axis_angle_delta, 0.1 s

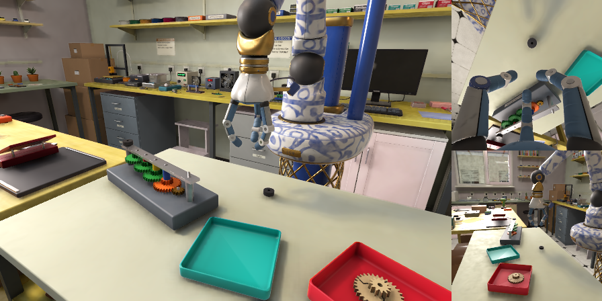R 449 19 137, -1 0 -100, 98 18 -1, 37, tips 0 -27 146, 23 13 146, -23 14 146. Camera 945 296 327, -77 -53 -36, -57 82 1

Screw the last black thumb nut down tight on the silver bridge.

position: -0.9 2.6 -2.0; rotation: 0.03 0.01 1.00 19.5; gripper: 3.8; thumb: 0.0 0.0 0.0; index: 0.0 0.0 0.0; middle: 0.0 0.0 0.0
